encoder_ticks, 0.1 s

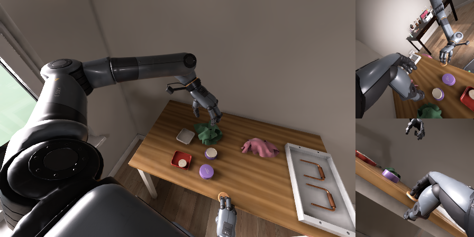R joints -16 32 -56 84 -118 -54 141, 351 -58 8, 76 15 -64, 63 12 77, 42, tips 17 0 123, 25 59 125, 6 59 125, -12 33 68. L joints 63 75 -59 107 131 -62 -68, 519 145 302, 4 -18 -98, 18 97 -17, 65, tips 16 -6 123, 27 -87 125, 6 -88 124, -13 -40 67. Torso joints 766. Camera 119 42 721, 59 35 -73, 52 -86 0
1870,2410,1410,3008,710,1433,3649,42,17,0,123,25,59,125,6,59,125,-12,33,68,2761,2907,1373,3261,3541,1347,1273,65,16,-6,123,27,-87,125,6,-88,124,-13,-40,67,766

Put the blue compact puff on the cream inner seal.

1867,2412,1409,3010,710,1431,3650,41,17,1,123,24,58,125,6,57,124,-13,33,68,2761,2907,1373,3261,3541,1347,1273,66,16,-6,123,27,-88,125,6,-88,124,-13,-40,67,766
